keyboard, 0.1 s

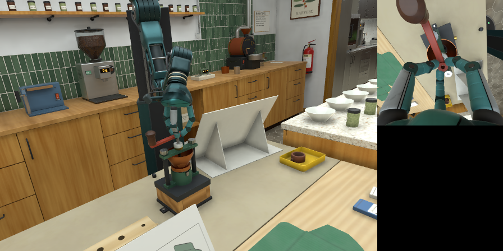R -57 276 754, -6 100 -1, 20 2 98, 14, tips 0 -11 150, 18 10 152, -13 7 150. Base. Camera 1334, -3 32 95, 100 8 0

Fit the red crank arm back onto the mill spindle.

> f2 w1 x14 thumb 0 -1 1
